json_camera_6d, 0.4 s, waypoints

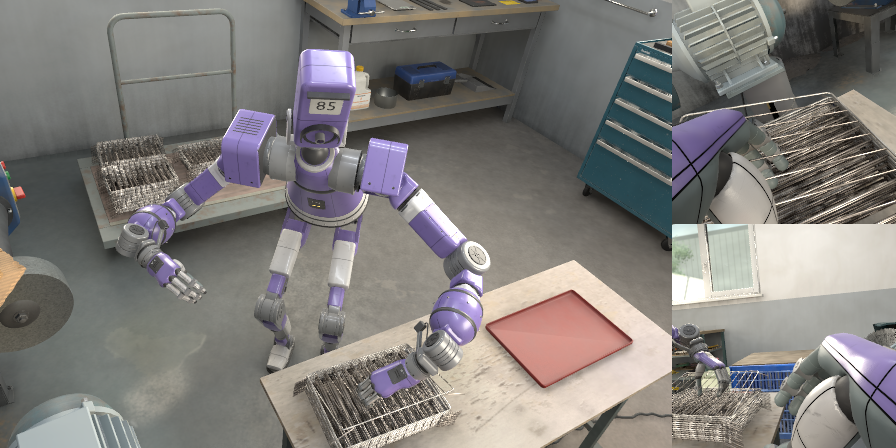R -351 166 1356, 72 60 35, 31 17 -93, 36, tips 15 21 124, 21 72 126, 4 72 125, -12 73 122. L 100 410 1304, -20 61 76, 91 -18 38, 53, tips 16 -14 123, 21 -87 125, 3 -75 124, -13 -76 120. Base. Camera 1738, 10 -79 -60
{"right": {"position": [-0.351, 0.166, 1.356], "rotation": [0.618, -0.784, 0.059, 0.310, 0.175, -0.934], "gripper": 0.036, "thumb": [0.015, 0.021, 0.124], "index": [0.021, 0.072, 0.126], "middle": [0.004, 0.072, 0.125], "ring": [-0.012, 0.073, 0.122]}, "left": {"position": [0.100, 0.410, 1.304], "rotation": [-0.368, -0.770, 0.521, 0.907, -0.175, 0.382], "gripper": 0.053, "thumb": [0.016, -0.014, 0.123], "index": [0.021, -0.087, 0.125], "middle": [0.003, -0.075, 0.124], "ring": [-0.013, -0.076, 0.120]}, "base": [0.000, 0.000, 0.000]}

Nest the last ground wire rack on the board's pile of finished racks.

{"right": {"position": [-0.351, 0.166, 1.356], "rotation": [0.618, -0.784, 0.059, 0.310, 0.175, -0.934], "gripper": 0.036, "thumb": [0.014, 0.021, 0.124], "index": [0.021, 0.072, 0.126], "middle": [0.004, 0.072, 0.125], "ring": [-0.012, 0.073, 0.122]}, "left": {"position": [0.100, 0.410, 1.303], "rotation": [-0.369, -0.768, 0.523, 0.907, -0.175, 0.382], "gripper": 0.055, "thumb": [0.016, -0.013, 0.123], "index": [0.021, -0.087, 0.125], "middle": [0.003, -0.077, 0.124], "ring": [-0.013, -0.079, 0.120]}, "base": [0.000, 0.000, 0.000]}
